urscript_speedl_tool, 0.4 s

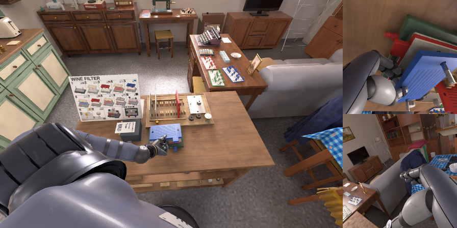R 575 217 -39, -17 48 86, 93 -22 30, 96, tips 15 -12 123, 21 106 124, 4 106 125, -13 107 122, -28 104 102. L -34 690 388, 49 14 86, -8 -97 21, 6, tips 15 -37 124, 24 -57 126, 5 -58 125, -10 -43 56, -22 -42 51. Base. Head 35 51. Camera 782, 0 78 63, 100 0 0

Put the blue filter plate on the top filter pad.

speedl(in_tool([0.000, 0.000, 0.000, 0.00, 0.00, 0.00]), a=5) # right
rq_move(0) # right
set_thumb([0.000, 0.000, 0.000]) # right
set_index([0.000, 0.000, 0.000]) # right
set_middle([0.000, 0.000, 0.000]) # right
set_ring([0.000, 0.000, 0.000]) # right
set_little([0.000, 0.000, 0.000]) # right
speedl(in_tool([0.001, -0.003, -0.001, 0.02, 0.00, -0.01]), a=5) # left
rq_move(255) # left
set_thumb([-0.005, 0.086, 0.043]) # left
set_index([0.008, -0.043, 0.017]) # left
set_middle([-0.002, -0.040, 0.019]) # left
set_ring([0.000, 0.000, 0.000]) # left
set_little([0.000, 0.000, 0.000]) # left
set_base([0.000, 0.000, 0.000])
set_head([0.00, 0.00])
